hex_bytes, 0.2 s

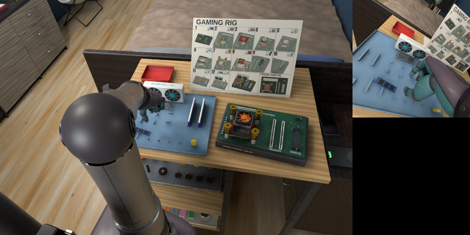R -154 672 642, -10 99 3, 36 1 93, 18, tips 15 24 124, 15 70 126, 6 44 75, -10 40 66, -22 39 60. Base. Camera 774, -6 73 68, 100 8 0

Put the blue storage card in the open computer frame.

9527AF9897E781D807CE5800800800800800800800800800800800800800800800800800800
